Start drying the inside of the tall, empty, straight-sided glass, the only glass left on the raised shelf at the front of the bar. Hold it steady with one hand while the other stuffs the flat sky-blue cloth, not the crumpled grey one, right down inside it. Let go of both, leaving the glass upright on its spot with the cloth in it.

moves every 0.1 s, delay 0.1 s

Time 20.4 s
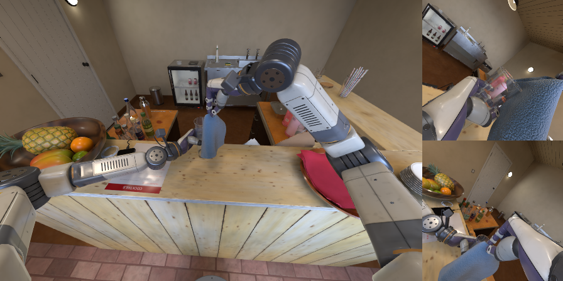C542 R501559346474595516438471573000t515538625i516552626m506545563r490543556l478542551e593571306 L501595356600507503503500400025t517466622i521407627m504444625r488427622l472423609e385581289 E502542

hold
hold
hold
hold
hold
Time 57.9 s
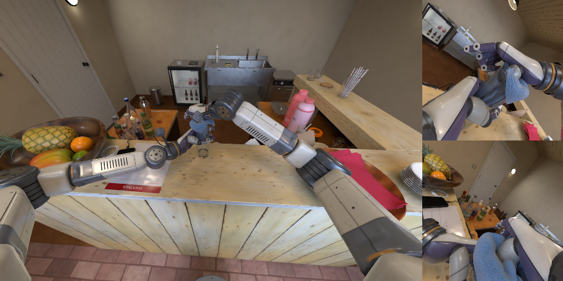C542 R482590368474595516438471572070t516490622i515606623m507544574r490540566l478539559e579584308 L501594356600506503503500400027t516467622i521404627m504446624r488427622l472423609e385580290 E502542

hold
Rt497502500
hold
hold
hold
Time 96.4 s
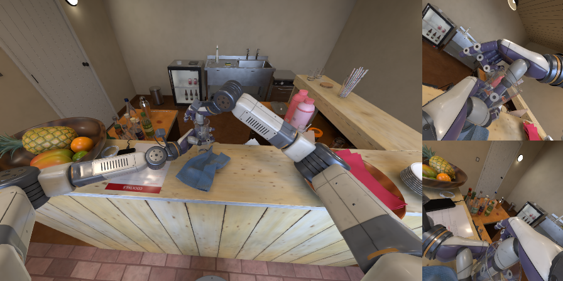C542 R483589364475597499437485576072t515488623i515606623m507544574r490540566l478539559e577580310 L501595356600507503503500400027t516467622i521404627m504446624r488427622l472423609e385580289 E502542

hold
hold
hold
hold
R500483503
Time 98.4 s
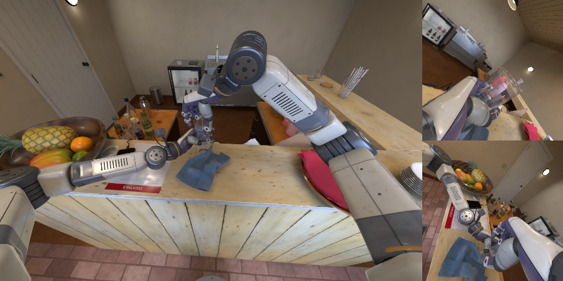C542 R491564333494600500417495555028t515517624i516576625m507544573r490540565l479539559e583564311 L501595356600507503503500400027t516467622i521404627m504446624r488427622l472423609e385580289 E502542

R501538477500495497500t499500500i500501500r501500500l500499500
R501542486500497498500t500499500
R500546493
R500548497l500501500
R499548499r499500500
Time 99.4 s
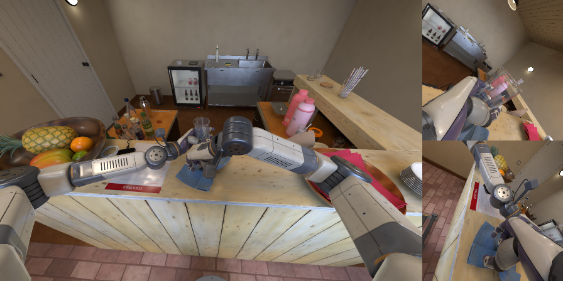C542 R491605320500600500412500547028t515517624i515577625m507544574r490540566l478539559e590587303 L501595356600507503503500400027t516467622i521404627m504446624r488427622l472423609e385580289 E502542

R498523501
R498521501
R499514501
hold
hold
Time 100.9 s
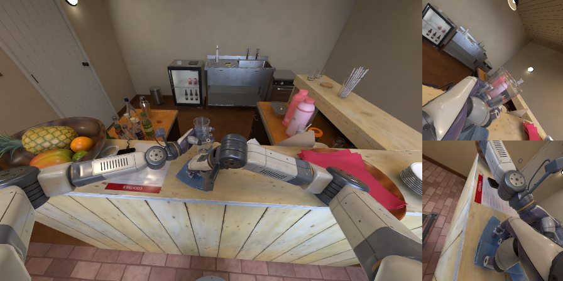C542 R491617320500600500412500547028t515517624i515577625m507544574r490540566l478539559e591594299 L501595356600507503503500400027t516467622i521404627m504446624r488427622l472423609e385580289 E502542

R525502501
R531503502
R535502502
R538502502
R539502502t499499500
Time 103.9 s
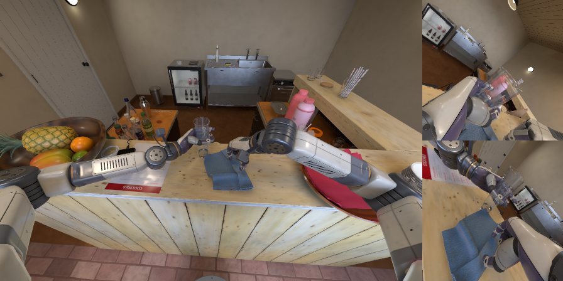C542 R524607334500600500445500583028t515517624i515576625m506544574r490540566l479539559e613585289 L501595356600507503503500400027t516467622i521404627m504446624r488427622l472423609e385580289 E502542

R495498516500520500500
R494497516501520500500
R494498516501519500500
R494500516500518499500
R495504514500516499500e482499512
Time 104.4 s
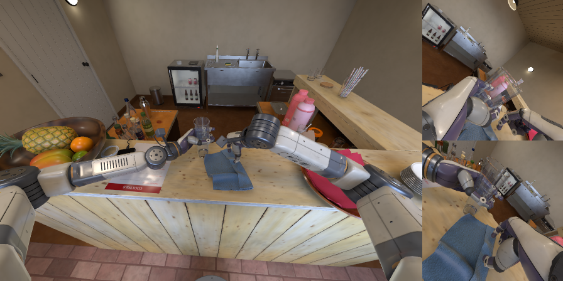C542 R522605342499600500475500597028t515517624i515576625m506544574r490540566l479539559e604586296 L501595356600507503503500400027t516467622i521404627m504446624r488427622l472423609e385580289 E502542

R494508512500513500500e485500509
R495512510500510500500
R494515508500508500500
R495518507500507500500
R494520506500506500500
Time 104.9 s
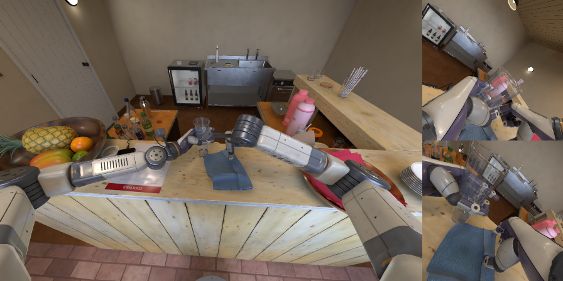C542 R519610348499600500496500600028t515517624i515576625m506544574r490540566l479539559e596587300 L501595356600507503503500400027t516467622i521404627m504446624r488427622l472423609e385580289 E502542

R495518505500505500500
R497511503
hold
hold
hold
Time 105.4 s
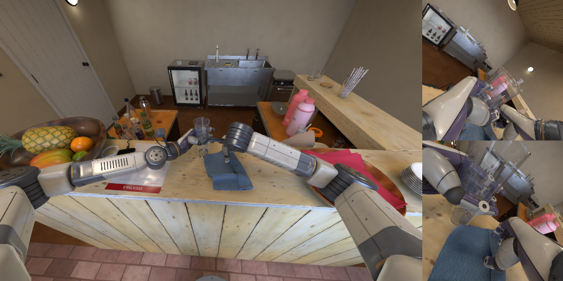C542 R517616350499600500503500600028t515517624i515576625m506544574r490540566l479539559e593590300 L501595356600507503503500400027t516467622i521404627m504446624r488427622l472423609e385580289 E502542

hold
hold
R500501501
R500502501
R500503500
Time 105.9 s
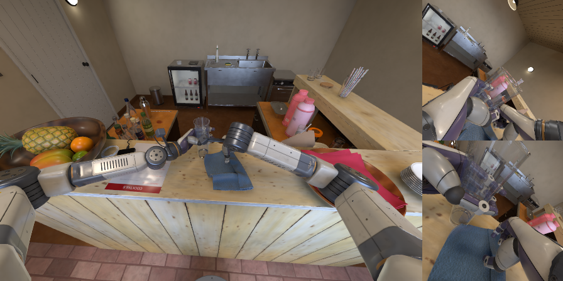C542 R517616350499600500502500600028t515517624i515576625m506544574r490540566l479539559e593590300 L501595356600507503503500400027t516467622i521404627m504446624r488427622l472423609e385580289 E502542

hold
R500502500
R504502500
R509503499
R517502497
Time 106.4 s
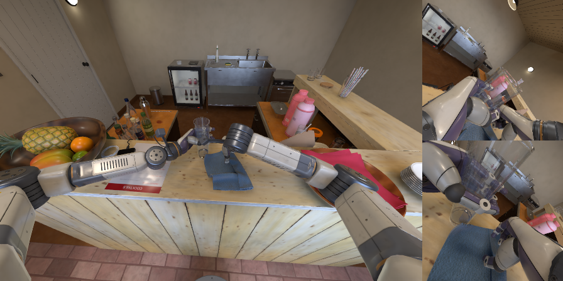C542 R518617350499600500502500600028t515517624i515576625m506544574r490540566l479539559e594591299 L501595356600507503503500400027t516467622i521404627m504446624r488427622l472423609e385580289 E502542

R524503496
R531502495i499500500
R535502495
R537502495i499500501
R536502495
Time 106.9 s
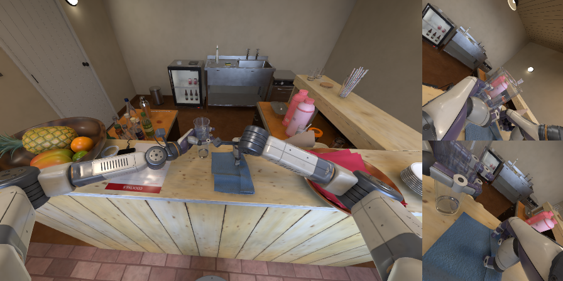C542 R529618348499600500502500600028t515517624i515576625m506544574r490540566l479539559e604591293 L501595356600507503503500400027t515467622i521404627m504446624r488427622l472423609e385580289 E502542

R531502495
R527502496
R521503497i500499500
R516503498
R509502499
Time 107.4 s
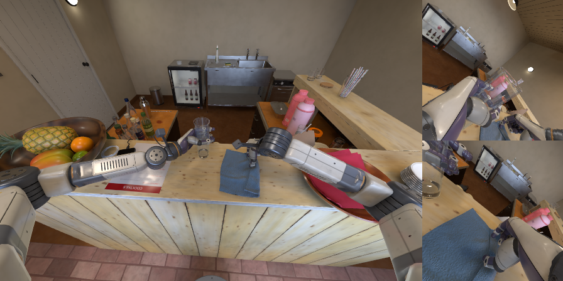C542 R543618346499600500502500600028t515517624i515577626m506544574r490540566l479539559e616589284 L501595356600507503503500400027t515467622i521404627m504446624r488427622l472423609e385580289 E502542

R504502499
hold
Ri500499499
hold
R501499500t500501500i500497499 Lt502486496
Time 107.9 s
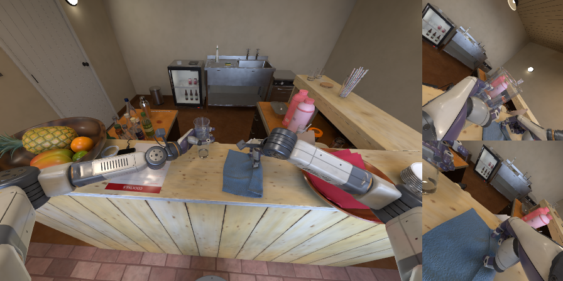C542 R546618346499600500502500600028t515517624i515576626m506544574r490540566l479539559e617588282 L501595356600507503503500400027t515467622i521404627m504446624r488427622l472423609e385580289 E502542

R500489500t500506500i500493500m500500498r500500499l500500499
R499480500500498500500t501511499i501488499m500500497r500500497l500500497
R496477499500495500500t501515497i502485497m500500497
R495482498500491499500t500498500i500503500m500500502r500500501l500500501
R492488498500487500500t499493501m500500502l500500502
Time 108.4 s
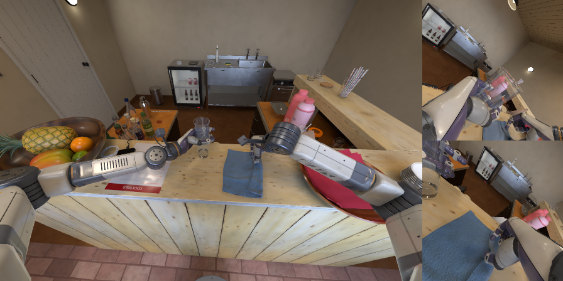C542 R545612346499600500499500600012t516527623i516565624m506544572r490540563l479539557e617586283 L501595356600507503503500400027t516467622i521404627m504446624r488427622l472423609e385580289 E502542

R493494498500488500500m500500502
Rm500500501l500500501
hold
hold
R495500498500492500500t500501500
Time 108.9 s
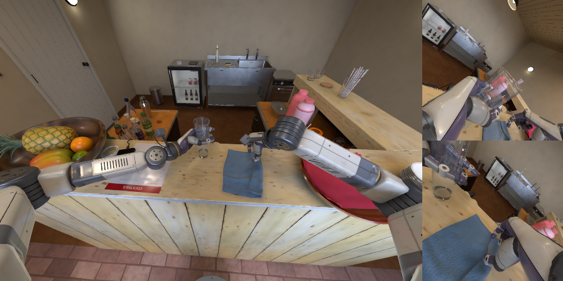C542 R543609345500600500486500599023t515520624i516573625m506543574r490540566l478539559e618584284 L501595356600507503503500400027t516467622i521404627m504446624r488427622l472423609e385580289 E502542

R491499497500485500500i499501500 Lt500487496
R489499496500480500500t501505500i500497500m500500499
R489499496500480500500t500501500i499498500m500501500
R488499496500479500500t500504500i500496500m500500499
R488499496500480500500t500499500i500499500m500500501
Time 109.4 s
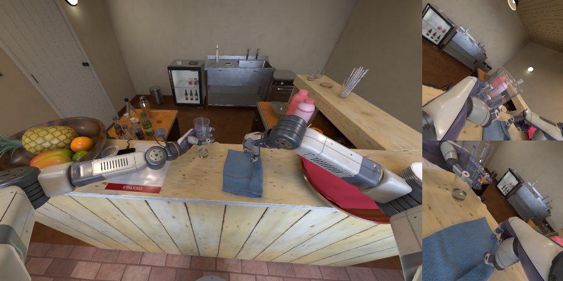C542 R539609343500600500463500593019t515523624i515572625m506544574r490540566l478539559e618584283 L501595356600507503503500400027t516467622i521405627m504446624r488427622l472423609e385580289 E502542

R488499496500480501500t500503500i500497500m500499500
R488499496500480501500t500499500i500501500m500500501
R488499496500480501500t500504500i500497500m500500499l501500499
R488500496500480500500t500499500i500501500m500501500l501500500
R488500496500480500500t500504499i500496499m500500499r500500499l501500499
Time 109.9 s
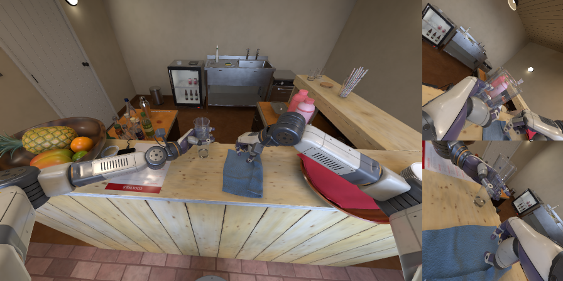C542 R533608341500600500434500575017t515525624i515570625m506543574r490540566l478539559e618584284 L501595356600507503503500400027t516467622i521405627m504446624r488427622l472423609e385580289 E502542

R488500496500480500500t500499500i500501500m500500501r500500501l500500501
R488499496500480500500i500500501
R488499496500480500500i500503501r500500501
R489500496500480500500t500503500i500497500m500500499r500500499l500500499
R490502497500481501500t500499500i500499499m500501500r500500499l501500500
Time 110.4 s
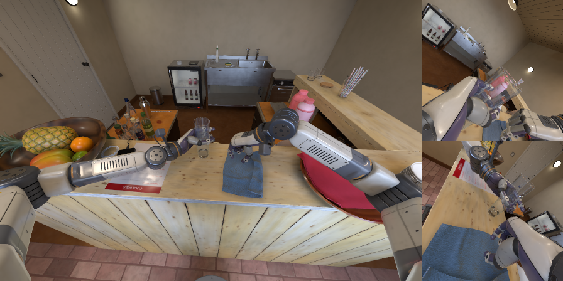C542 R527608339500600500413500549016t515525624i515570626m506543574r490540566l479539560e615584287 L501595356600507503503500400027t516467622i521405627m504446624r488427622l472423609e385580289 E502542

R491505497500484500500t500504499i500494499m500500499l500500499
R492509497499487500500t500498500i499500500m500500501l501500500
R493513497499490500500
R495516498500493500500
R496518498500494500500
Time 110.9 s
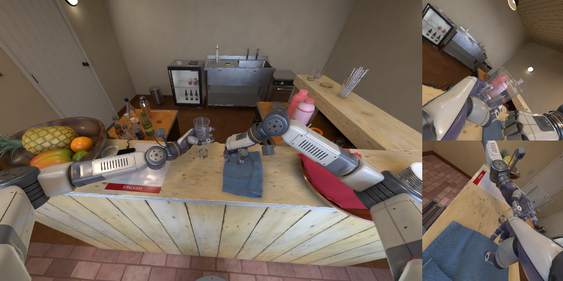C542 R523611338500600500403500525015t515526624i515568625m506543574r490540566l479539559e611586290 L501595356600507503503500400027t516467622i521405627m504446624r488427622l472423609e385580289 E502542

R496518498500495500500e498505499
R497512499
hold
hold
hold
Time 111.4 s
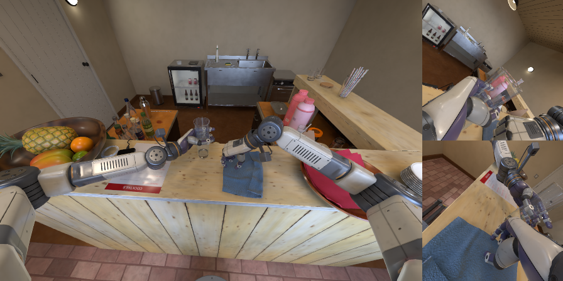C542 R521617337500600500402500518016t515525624i515569625m506543574r490540566l479539559e610588290 L501595356600507503503500400027t516467622i521405627m504446624r488427622l472423609e385580289 E502542

R500501500
R500502500
R500503500
R500503500
R500504500t500502500i501497500
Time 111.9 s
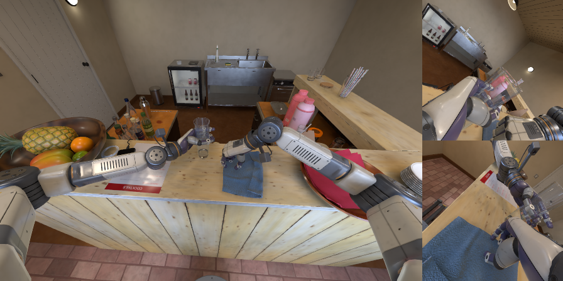C542 R521618337500600500402500518016t515525624i515569625m506543574r490540566l479539559e610588290 L501595356600507503503500400027t516467622i521405627m504446624r488427622l472423609e385580289 E502542

R500504500t500507499i501493499m500500497r500501498l500500498
R500504500r500500497
Rm500500497l500500497
Rt501511497i501490497m500500497r500500497
Rt502520493i503481493m500500497r500500497l500500498
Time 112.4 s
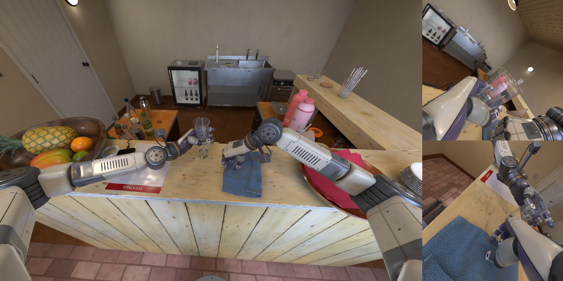C542 R521619337500600500402500518008t515530623i516563625m506543571r490540564l479539557e610589289 L501595356600507503503500400027t515467622i521405627m504446624r488427622l472423609e385580290 E502542

Rt503525490i504476489m500500497l501501498
Ri503481492m500500497r500500497l501501498
R500502500t502519492m500500497l501501498
Rt501519492i501481491m500500497r500501497l500500498
R500503500t501521491i500480490l500500498
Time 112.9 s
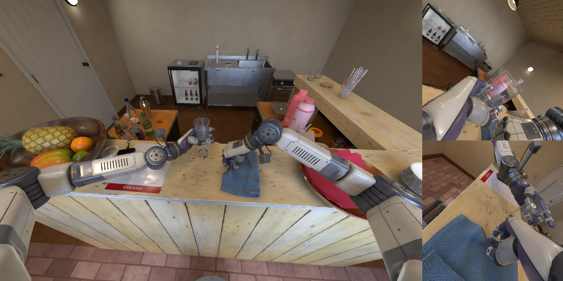C542 R521619337500600500402500518000t518539621i521554623m507543566r490540559l479540554e610589289 L501595356600507503503500400027t515467622i521405627m504446624r488427622l472423609e385580289 E502542

Rt501522491i501479490m500501498l500501498
Rt503522491r500501499
R501503501t503523490l500501499
Ri504478489m500501499r499501499
Rt503524490i504477489r499501499
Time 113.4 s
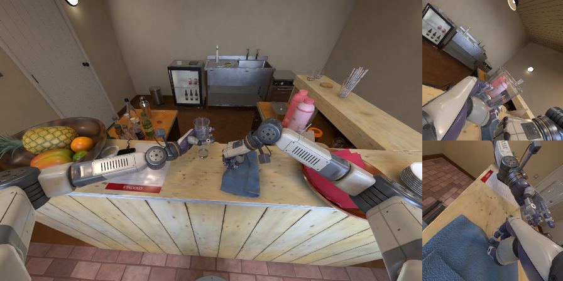C542 R521619337500600500402500518000t515539622i517554623m507544563r490541557l479541551e610589290 L501595356600507503503500400027t515467622i521405627m504446624r488427622l472423609e385581290 E502542

hold
R501502500t503524489r500501499
R505495499t503525489i504476488
R509487498i504475487
R515481498t503525488r500501500
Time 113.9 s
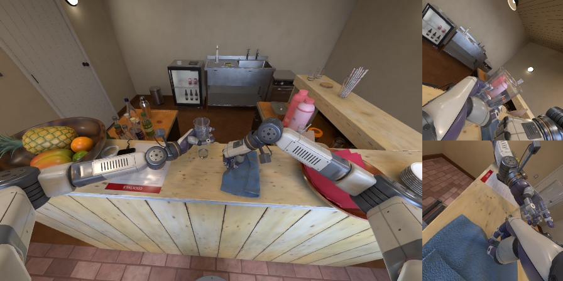C542 R522618337500600500402500518000t516540623i517555624m507545563r490542556l478542551e610588289 L501595356600507503503500400027t515467622i521405627m504446624r488427622l472423609e385580289 E502542

R518481496t503526488
R523484496
R525489495
R527494495i505474487
R528499495
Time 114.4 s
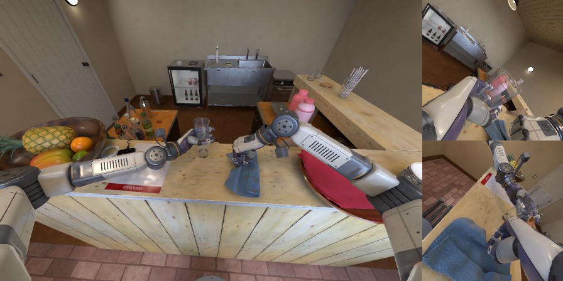C542 R530611336500600500402500518000t515540623i516555624m507545563r490543556l478542551e617584285 L501595356600507503503500400027t516467622i521405627m504446624r488427622l472423609e385580289 E502542

R527503495
R525507496t504527487
R522510496i505474486
R519512497
R512508497
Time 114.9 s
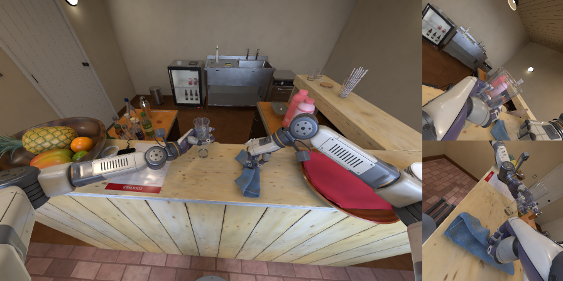C542 R544612333500600500402500518000t515539623i517554624m507545563r490543556l478542551e624583276 L501595356600507503503500400027t516467622i521405627m504446624r488427622l472423609e385580289 E502542

hold
hold
hold
hold
hold
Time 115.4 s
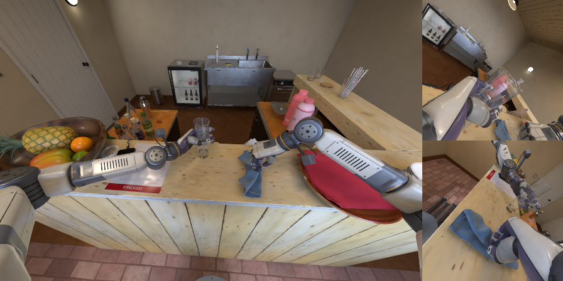C542 R547614332500600500402500518000t515539623i517554624m507545563r490543556l478542551e626583274 L501595356600507503503500400027t516467622i521405627m504446624r488427622l472423609e385580289 E502542

R500502501t503524489i504476488m500500501r500500501l500500501
Rt502511495i502489495m500500502r500499502l501499503
R500502500t500496500i499504500m500499506r500499505l501498507
Rt500490501i498510501m500499510r500498505l500498505
Rt500489501i498511501l500499503
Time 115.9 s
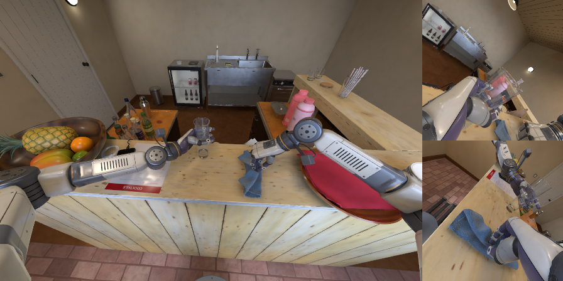C542 R547615333500600500402500518000t515538623i517555624m507544565r490542559l479540554e626583274 L501595356600507503503500400027t516467622i521405627m504446624r488427622l472423609e385580289 E502542

Rt500492501r500500502l500500502
Rt499497501i499502501m499500502r500500502
Rt500497500i500503500r500500502
R500497500t500498500r500500502l500500501
R500493500t500496500i500506500r500500502 Lt500488497i500504501
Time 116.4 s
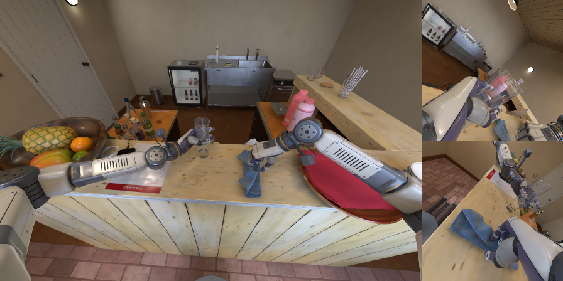C542 R547615332500600500402500518011t515528624i515565626m506544574r490541563l478539558e626583274 L501595356600507503503500400027t516467622i521405627m504446624r488427622l472423609e385580289 E502542

R499487499t500492500i500509500
R499481498t500494500i500507500r500499501l501500501
R498479497t500485500i500514500r500499501
R497480497t500495500i499505500
R496486497t500485500i499514500
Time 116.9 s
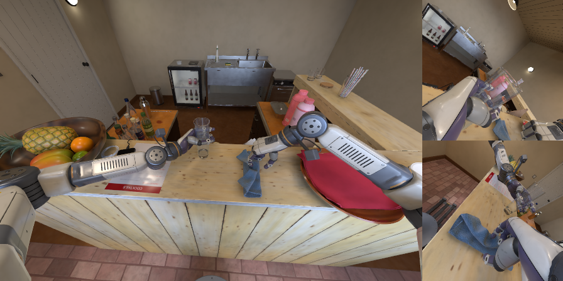C542 R547608332500600500402500518026t515518624i516576625m506544574r490540566l479539560e626581275 L501595356600507503503500400027t515467622i521405627m504446624r488427622l472423609e385580289 E502542

R496490497t500496500i500503500
Rt500485500i500514500
Rt500489500i500510500
hold
hold
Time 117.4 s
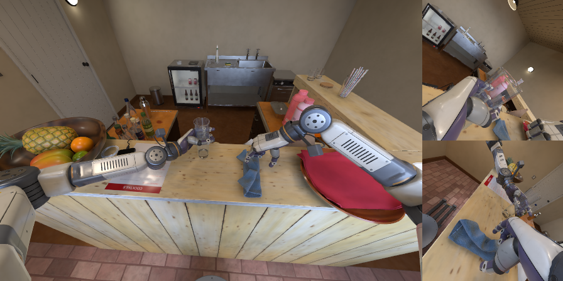C542 R545604331500600500402500518052t515501625i515593626m506544574r490540566l479539560e626580276 L501595356600507503503500400027t515467622i521405627m504446624r488427622l472423609e385580289 E502542

hold
hold
hold
R496508500500499500500t500498500i500503500
R492515499500497500500t500497500
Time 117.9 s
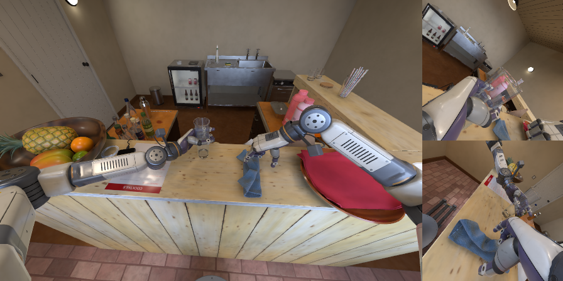C542 R545604331500600500402500518058t515497624i515596626m506544574r490540566l479539560e626580276 L501595356600507503503500400027t515467622i521405627m504446624r488427622l472423609e385580289 E502542

R491520499
R493520499500498500500
R496519499e500505498
R498519499e501504497
R499518501
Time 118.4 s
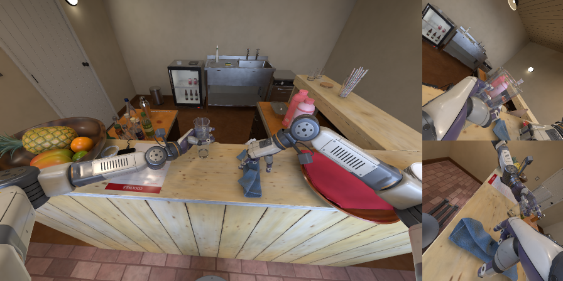C542 R542612330500600500401500515062t515494624i515599626m506544574r490540566l479539560e624583276 L501595356600507503503500400027t515467622i521405627m504446624r488427622l472423609e385580289 E502542

R500517500
R500511500
hold
hold
hold
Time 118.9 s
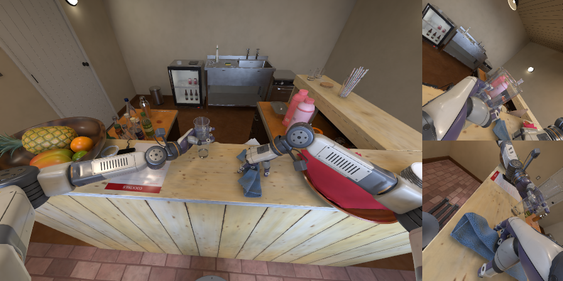C542 R542618330500600500401500515062t515494624i515599626m506544574r490540566l479539560e624585275 L501595356600507503503500400027t515467622i521405627m504446624r488427622l472423609e385580290 E502542

hold
R500501500
R500502500
hold
R500502501
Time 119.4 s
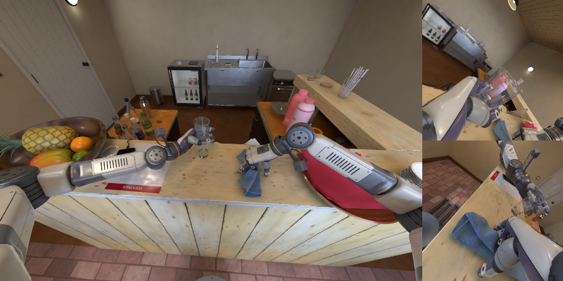C542 R542619330500600500401500515062t515494624i515599626m506544574r490540566l479539560e624585275 L501595356600507503503500400027t515467622i521405627m504446624r488427622l472423609e385580290 E502542

R500502501
R500503500t500512500i500489500
hold
Rt500511500i500489500
Rt501512500i501488500
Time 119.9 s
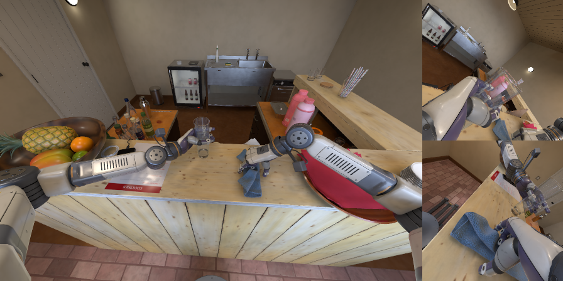C542 R542619330500600500401500515053t514500624i514593625m506544574r490540566l479539560e624585275 L501595356600507503503500400027t515467622i521405627m504446624r488427622l472423609e385580290 E502542

Rt501513500i501488500
R500502500t501513500i501487500
Rt500505500i500495500
Rt500512499i501488499m501500497r500500498l500500498
Rt501519497i502481497r500500497
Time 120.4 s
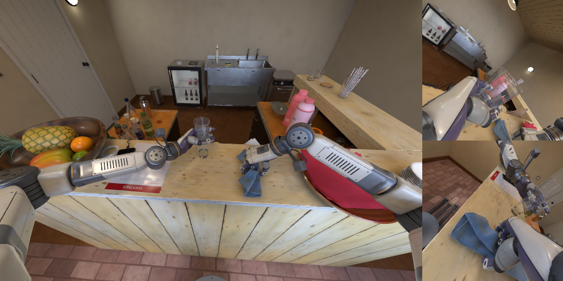C542 R542619330500600500401500515035t515513624i515581625m506544574r490540566l479539560e624585275 L501595356600507503503500400027t515467622i521405627m504446624r488427622l472423609e385580290 E502542

R501502500t501520497i502479497m500500497l501500497
Rt502518497i502484497m500500497r500500497
Rt501514497i501488498m500500497r500500497l501500497
R500501500t501511498i501490498m500500497
Rt500510498i500491498m500500497r500500497l500500498
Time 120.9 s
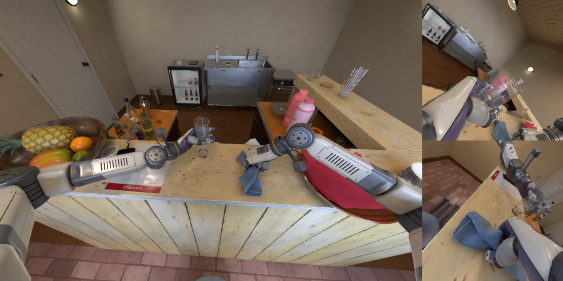C542 R542619330500600500401500515002t516534622i517559622m506544569r490540562l479539556e624585275 L501594356600507503503500400027t515467622i521405627m504446624r488427622l472423609e385580289 E502542

R500502500t501510497i501490497m500500497l500500498
Rt501511497i501489497m500500497r500501497l500500498
Rt502512496i502488496m500500497l500501498
Ri502488496m500501498l500501498
Rt502513496i502487496m500501498r499501498
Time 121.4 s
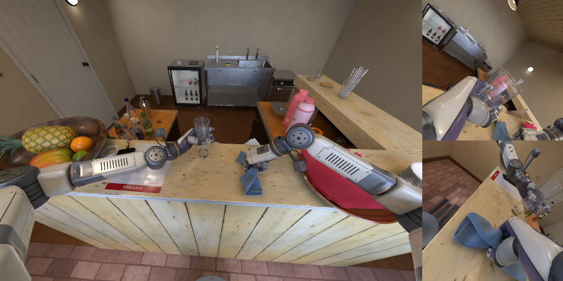C542 R542619330500600500401500515000t515536622i516558623m506544565r491541558l479540553e624585275 L501595356600507503503500400027t515467622i521405627m504446624r488427622l472423609e385580290 E502542

Rl500501499
Rr499501499 Lt502487497
Rt502514496i502486495r500502499l500501499
Rt502515495
R501502500
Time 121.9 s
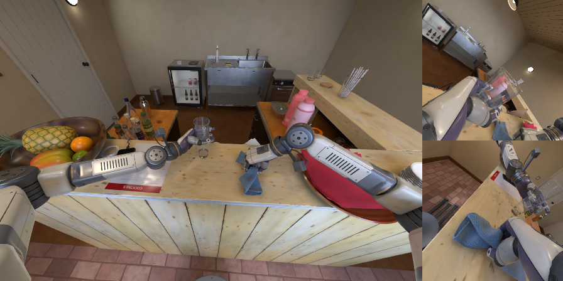C542 R542619330500600500401500515000t515537622i516557624m507545563r490542556l478541551e624585275 L501595356600507503503500400027t516468623i521405627m504446624r488427622l472423609e385580290 E502542

R501494500i503485495
R500484501i503485494
R499475502500501500500t502516495
R497471502500503500500i502484494
R495467503500506500500
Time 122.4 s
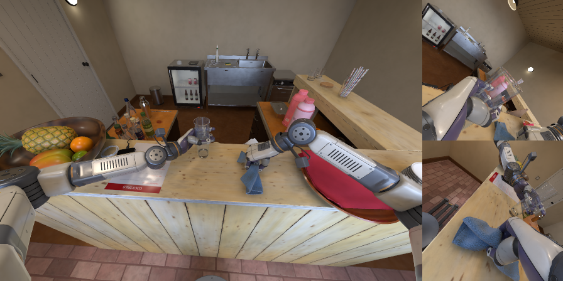C542 R542614330500600500401500515000t515537623i517557624m507545563r490543556l478542551e624584276 L501594356600507503503500400027t516468623i521405627m504446624r488427622l472424609e385580289 E502542

R493465504500508500500
R492462506500510500500t502517494i502483493
R492461506500512500500
R492460506500512500500i501483493
R491460506500512500500
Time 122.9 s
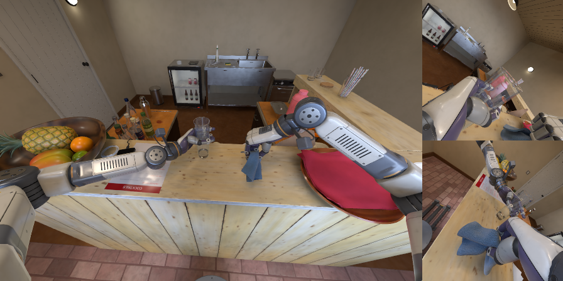C542 R539596333500600500404500529000t515537623i519557625m507545563r490543556l478542551e622578282 L501595356600507503503500400027t516468623i521405627m504446624r488427622l472424609e385580289 E502542

R491460507500512500500
R491462507500512500500t503518494e492479515
R494475504500508500500
Rt504518493 Lt500487496l501501500
R501499500i503482493
